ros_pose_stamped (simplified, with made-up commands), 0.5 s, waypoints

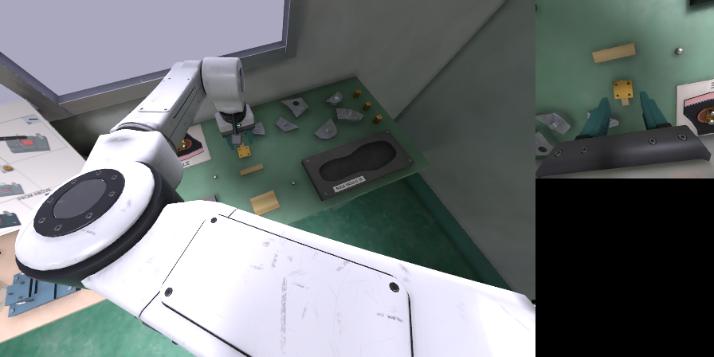R 840 128 66, -1 0 -100, 3 100 0, 52. Base. Head -22 67. Camera 496 173 552, 36 -15 -92, -38 -93 0
pose: {position: {x: 0.8401, y: 0.1285, z: 0.0659}, orientation: {x: -0.014, y: -1.000, z: 0.000, w: 0.003}}
gripper: {position: 0.0521}
base: {forward: 0.0000, left: 0.0000, turn_left: 0.000}
head: {pan: -0.385, tilt: 1.169}

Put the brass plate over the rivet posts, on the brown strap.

pose: {position: {x: 0.8426, y: 0.1249, z: 0.0468}, orientation: {x: -0.023, y: -1.000, z: 0.000, w: 0.002}}
head: {pan: -0.384, tilt: 1.168}
